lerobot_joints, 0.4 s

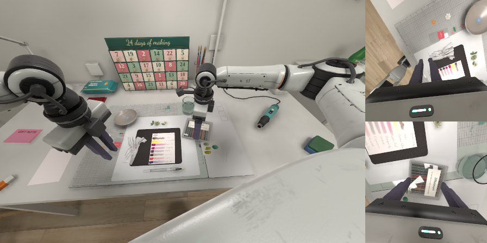R joints 84 51 -92 106 -95 85 2, 445 -235 30, 0 0 -100, 80 -59 0, 104. L joints 96 36 -90 112 -84 91 -50, 403 118 118, 0 0 -100, 81 -59 0, 20. Torso joints 265. Base. Head -22 49. Camera 142 -30 481, 61 -25 -75, -38 -92 0
{"right_j1.pos": 84.5, "right_j2.pos": 50.9, "right_j3.pos": -92.2, "right_j4.pos": 106.0, "right_j5.pos": -95.2, "right_j6.pos": 84.9, "right_j7.pos": 1.8, "right_grip.pos": 81, "left_j1.pos": 95.7, "left_j2.pos": 35.6, "left_j3.pos": -89.7, "left_j4.pos": 111.5, "left_j5.pos": -84.2, "left_j6.pos": 91.4, "left_j7.pos": -49.8, "left_grip.pos": 15, "t1.pos": 264.8, "forward.pos": 0.0, "left.pos": 0.0, "turn_left.pos": 0.0, "pan.pos": -22.4, "tilt.pos": 48.8}

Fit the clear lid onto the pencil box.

{"right_j1.pos": 84.6, "right_j2.pos": 51.1, "right_j3.pos": -92.0, "right_j4.pos": 106.3, "right_j5.pos": -95.0, "right_j6.pos": 85.1, "right_j7.pos": 1.9, "right_grip.pos": 100, "left_j1.pos": 95.8, "left_j2.pos": 35.6, "left_j3.pos": -89.7, "left_j4.pos": 111.5, "left_j5.pos": -84.2, "left_j6.pos": 91.5, "left_j7.pos": -49.8, "left_grip.pos": 15, "t1.pos": 265.0, "forward.pos": -0.2, "left.pos": -0.1, "turn_left.pos": 0.0, "pan.pos": -22.4, "tilt.pos": 48.7}
